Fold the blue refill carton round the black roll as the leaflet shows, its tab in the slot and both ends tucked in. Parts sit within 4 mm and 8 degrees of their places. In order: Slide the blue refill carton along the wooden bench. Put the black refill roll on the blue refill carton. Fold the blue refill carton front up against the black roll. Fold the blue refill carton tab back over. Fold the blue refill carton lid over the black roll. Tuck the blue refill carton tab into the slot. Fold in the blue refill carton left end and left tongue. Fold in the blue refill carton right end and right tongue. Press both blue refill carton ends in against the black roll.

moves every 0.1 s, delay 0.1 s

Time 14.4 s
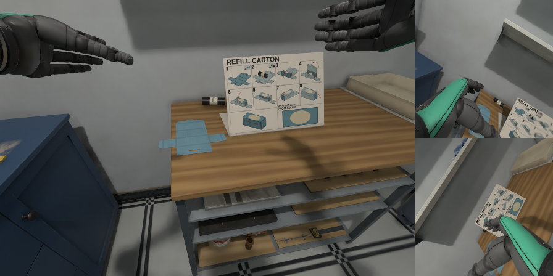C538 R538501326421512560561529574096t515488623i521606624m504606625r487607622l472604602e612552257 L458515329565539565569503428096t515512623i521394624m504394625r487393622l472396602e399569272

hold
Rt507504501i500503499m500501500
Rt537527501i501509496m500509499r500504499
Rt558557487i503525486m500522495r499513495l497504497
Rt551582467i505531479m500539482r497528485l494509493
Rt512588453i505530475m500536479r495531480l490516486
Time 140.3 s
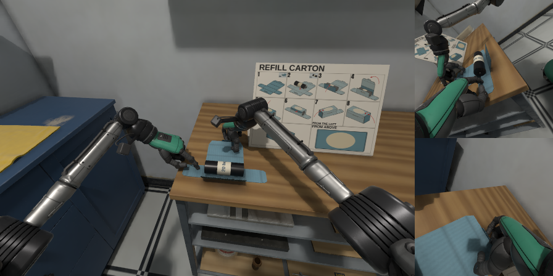C538 R517607375502600493467507594025t516519606i516574607m506544575r490540566l479539560e562568282 L472608348508600500400508495000t533422595i529384618m506459564r490462559l478463555e413580276

R498499496492506497500 Li500508504
R498498497492505497500 Li500509504
R499497498494502499500 Li500510504
R500494498497500500500 Li500512505
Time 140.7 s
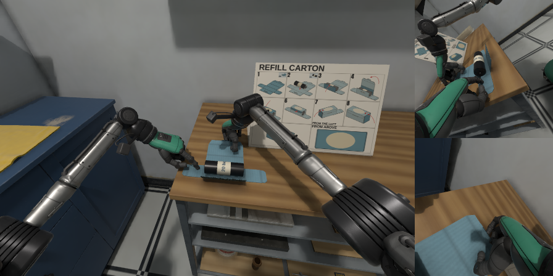C538 R516607373505598483474518595025t516519606i516575607m506544575r490540566l479539560e558564284 L472608348508600500400508494000t533422595i529384619m506459564r490462559l478463555e413580276

R500492498 Li499513505
R500490498 Li499513505
R500490498 Li499514505
R500490497 Li499515505
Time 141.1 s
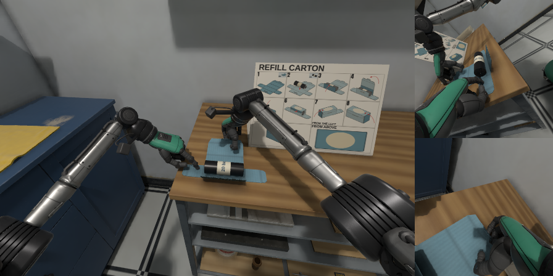C538 R516603372505598482474519595025t516519606i516575607m506544575r490540566l479539560e559563284 L472607348508600500400508494000t533422595i529386619m506459564r490462559l478463555e413580276

R500492498e505496501 Li499516505
R501498504 Li499516506
R501504511 Li499516506
R500511511498500499500 Li499517506
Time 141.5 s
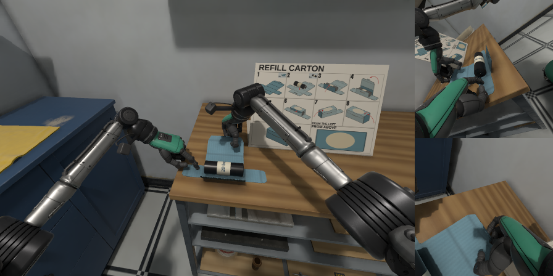C538 R517601372505598482474519595025t516519606i516575607m506544575r490540566l479539560e559561285 L472607348508600500400508494000t533422595i529387620m506459564r490462559l478463555e413580276

R501514508498500499500
R501511503
hold
R500501501 Li499518505
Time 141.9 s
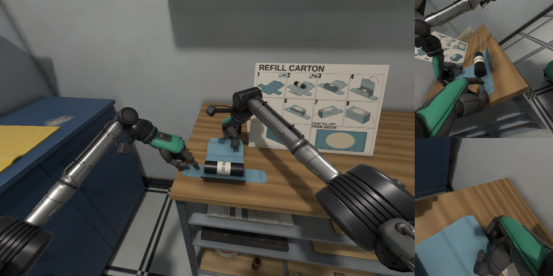C538 R517605375505598480474521594025t516519606i516575607m506544575r490540566l479539560e556560285 L472607348508600500401508494000t533422595i529387621m506459564r490462559l478463555e413580276

hold
Li499518505
R499501501 Li498519505
R499504500 Li498520505
